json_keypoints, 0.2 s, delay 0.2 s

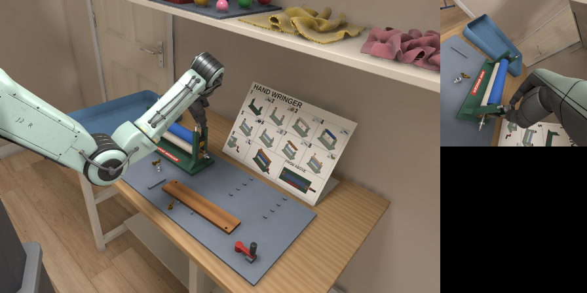R 399 -540 206, 5 -28 -96, 98 18 0, 4, tips 19 39 149, 21 71 150, 9 54 76, -14 52 68. Base. Camera -455 -267 713, 77 -32 -56, -34 -94 6
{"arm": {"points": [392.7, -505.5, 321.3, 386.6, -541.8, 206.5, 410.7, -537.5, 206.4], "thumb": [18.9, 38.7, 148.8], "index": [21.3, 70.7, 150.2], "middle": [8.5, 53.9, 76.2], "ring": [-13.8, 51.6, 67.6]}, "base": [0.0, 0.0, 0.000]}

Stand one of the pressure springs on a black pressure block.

{"arm": {"points": [390.8, -505.3, 317.6, 387.1, -541.2, 202.7, 406.8, -537.6, 202.7], "thumb": [20.3, 46.6, 146.5], "index": [22.3, 63.6, 148.1], "middle": [8.4, 53.1, 76.6], "ring": [-13.7, 50.8, 68.1]}, "base": [0.2, 0.0, 0.000]}
